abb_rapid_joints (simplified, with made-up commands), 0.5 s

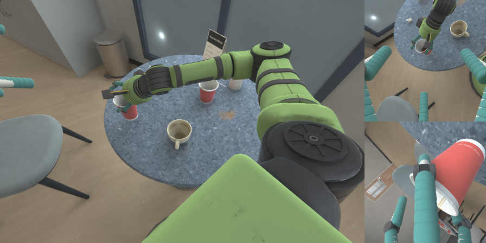R joints 74 59 -88 117 -141 46 -36, 574 -163 872, 71 31 -63, -59 -24 -77, 78. L joints 80 30 -36 111 -85 88 4, 443 6 1147, 21 -75 -62, -96 -27 0, 102. Torso joints 645. Camera 106 -48 1305, 45 -39 -80, -66 -76 0
T_ROB_R: MoveAbsJ [74.2,58.6,-88.0,116.9,-141.3,45.6,-35.6], v10, fine, tool0;
T_ROB_R: g_MoveTo 77.9;
T_ROB_L: MoveAbsJ [79.6,30.1,-35.7,110.9,-84.6,87.7,4.2], v10, fine, tool0;
T_ROB_L: g_MoveTo 102.0;
Set_torso [644.9];

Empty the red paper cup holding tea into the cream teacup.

T_ROB_R: MoveAbsJ [84.3,79.0,-88.0,129.1,-98.9,45.7,-68.6], v300, fine, tool0;
T_ROB_R: g_MoveTo 76.9;
T_ROB_L: MoveAbsJ [79.7,30.1,-35.7,110.9,-84.6,87.7,4.3], v10, fine, tool0;
